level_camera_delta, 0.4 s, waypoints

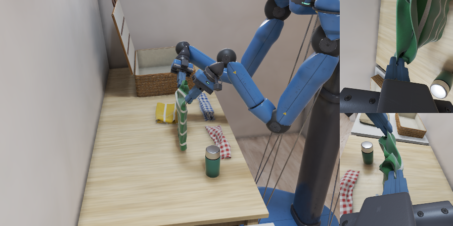R 12 633 1293, -9 44 -90, -92 -37 -8, 3. L 41 625 1141, -68 73 -6, 73 68 7, 3. Base. Camera 926, -3 52 86, 100 6 0

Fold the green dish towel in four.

R460529497501501500497 L458528497500500492503 B500500500
